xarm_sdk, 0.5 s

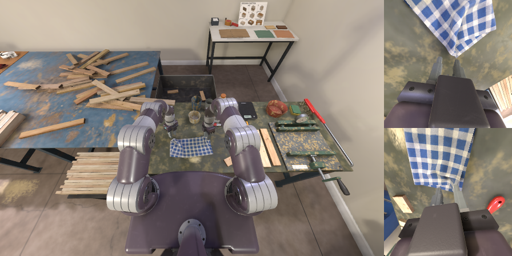R 479 -116 849, -23 -1 -97, 88 42 -21, 29. L 494 147 851, -22 -1 -98, -71 69 15, 30. Base. Head 0 57. Camera 14 0 1694, 54 0 -84, 0 -100 0
right.set_servo_cartesian([478.5, -116.0, 849.1, -167.6, -5.3, 114.3])
right.set_gripper_position(266)
left.set_servo_cartesian([493.6, 147.2, 851.0, 171.0, -8.9, -132.7])
left.set_gripper_position(267)
base.move(0.0, 0.0, 0.0)
head.move(0.0, 57.3)

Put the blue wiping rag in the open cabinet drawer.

right.set_servo_cartesian([468.7, -106.6, 887.1, -174.5, -1.8, 100.4])
left.set_servo_cartesian([484.6, 161.0, 888.1, 176.1, -3.0, -121.8])
base.move(-0.1, 0.1, 0.0)
